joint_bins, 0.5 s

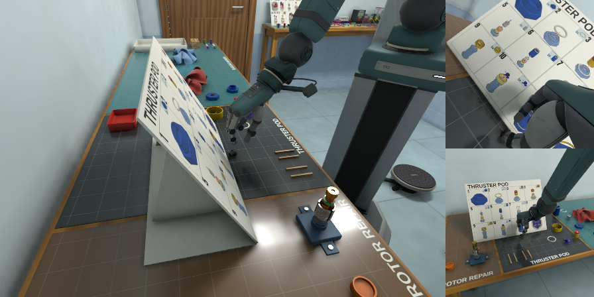R joints 24 42 110 -16 0, 607 -230 58, 11 -5 -99, 91 -41 12, 10, tips 15 29 123, 16 64 124, 6 44 73. Torso joints 660. Base. Camera 1003 28 370, -63 -50 -59, -63 77 2

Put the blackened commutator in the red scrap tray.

133 131 126 127 127 39 128 125 129 128 130 129 128 128 128 128 128 128 128
